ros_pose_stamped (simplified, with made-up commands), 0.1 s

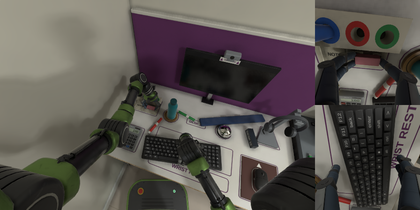R 328 -136 800, 0 0 -100, -99 15 0, 126, tips 0 -75 145, 12 74 147, -12 74 147. L 617 43 776, -5 3 -100, -32 -95 -1, 52, tips 0 35 145, 12 -35 146, -12 -35 147. Base. Head 0 57. Camera 103 -1 1599, 54 0 -84, 0 -100 0
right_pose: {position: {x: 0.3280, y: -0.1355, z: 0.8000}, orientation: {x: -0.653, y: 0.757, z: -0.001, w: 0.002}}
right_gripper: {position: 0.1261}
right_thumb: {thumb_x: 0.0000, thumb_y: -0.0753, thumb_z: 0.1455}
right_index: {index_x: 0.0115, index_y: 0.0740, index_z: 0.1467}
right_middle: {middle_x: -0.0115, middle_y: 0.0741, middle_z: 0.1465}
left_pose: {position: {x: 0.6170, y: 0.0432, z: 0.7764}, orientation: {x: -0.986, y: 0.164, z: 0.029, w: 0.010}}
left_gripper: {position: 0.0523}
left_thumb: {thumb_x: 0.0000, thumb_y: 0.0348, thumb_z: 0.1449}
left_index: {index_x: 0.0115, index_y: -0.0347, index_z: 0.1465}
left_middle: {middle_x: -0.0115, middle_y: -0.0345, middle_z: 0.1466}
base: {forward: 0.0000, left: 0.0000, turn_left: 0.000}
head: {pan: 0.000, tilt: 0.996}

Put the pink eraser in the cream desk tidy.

right_pose: {position: {x: 0.3282, y: -0.1355, z: 0.8002}, orientation: {x: -0.653, y: 0.757, z: -0.001, w: 0.002}}
right_thumb: {thumb_x: 0.0000, thumb_y: -0.0755, thumb_z: 0.1454}
right_middle: {middle_x: -0.0115, middle_y: 0.0740, middle_z: 0.1466}
left_pose: {position: {x: 0.6163, y: 0.0432, z: 0.7752}, orientation: {x: -0.986, y: 0.164, z: 0.030, w: 0.009}}
left_gripper: {position: 0.0511}
left_thumb: {thumb_x: 0.0000, thumb_y: 0.0358, thumb_z: 0.1449}
left_index: {index_x: 0.0115, index_y: -0.0357, index_z: 0.1465}
left_middle: {middle_x: -0.0115, middle_y: -0.0355, middle_z: 0.1466}
base: {forward: -0.0001, left: -0.0002, turn_left: 0.000}
head: {pan: 0.001, tilt: 0.996}
